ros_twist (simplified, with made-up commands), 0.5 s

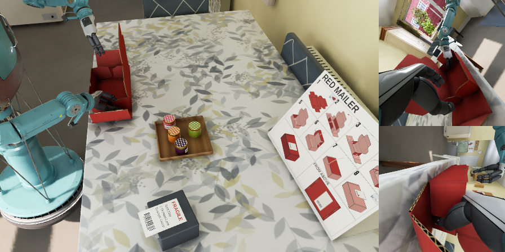R 498 -118 26, 77 3 -64, -3 100 1, 0, tips 15 40 124, 21 52 126, 5 53 125. L 442 144 137, 27 -13 -95, -20 96 -19, 54, tips 15 -13 124, 21 -81 125, 4 -82 125. Base. Camera 636 -1051 831, 11 69 -71, 99 -17 -1

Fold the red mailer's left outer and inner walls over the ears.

right_twist: {linear: {x: 0.000, y: 0.000, z: 0.000}, angular: {x: 0.00, y: 0.00, z: 0.00}}
right_gripper: {position: 0.000}
right_thumb: {thumb_x: 0.000, thumb_y: 0.000, thumb_z: 0.000}
right_index: {index_x: 0.000, index_y: 0.000, index_z: 0.000}
right_middle: {middle_x: 0.000, middle_y: 0.000, middle_z: 0.000}
left_twist: {linear: {x: 0.071, y: 0.153, z: -0.025}, angular: {x: -0.66, y: -0.18, z: 0.57}}
left_gripper: {position: 0.064}
left_thumb: {thumb_x: 0.000, thumb_y: 0.000, thumb_z: 0.000}
left_index: {index_x: 0.000, index_y: 0.000, index_z: 0.000}
left_middle: {middle_x: 0.000, middle_y: 0.000, middle_z: 0.000}
cmd_vel: {linear: {x: 0.000, y: 0.000}, angular: {z: 0.000}}
